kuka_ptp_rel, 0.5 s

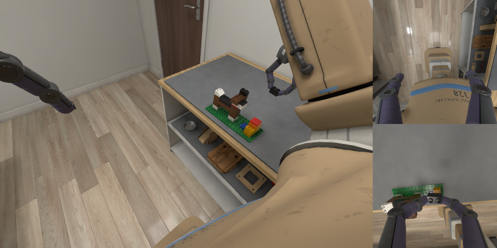R joints 130 9 91 105 71 34 -22, 248 -572 197, 0 -1 -100, -99 14 0, 24, tips 0 -21 145, 0 20 146. L joints 170 -6 -120 83 -61 81 -91, 278 51 399, 0 0 -100, 0 -100 0, 126, tips 0 75 146, 0 -74 147. Torso joints 444. Base. Head -38 48. Camera 88 -51 512, 53 -41 -74, -62 -79 0

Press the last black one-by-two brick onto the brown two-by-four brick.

R: PTP_REL {A1 -0.60, A2 -11.90, A3 14.19, A4 0.00, A5 -4.22, A6 -1.44, A7 8.19}
R: GRIP(9.8)
L: PTP_REL {A1 0.26, A2 -0.34, A3 -0.22, A4 -0.37, A5 0.09, A6 0.42, A7 -0.11}
SET_torso({t1 -1.0})
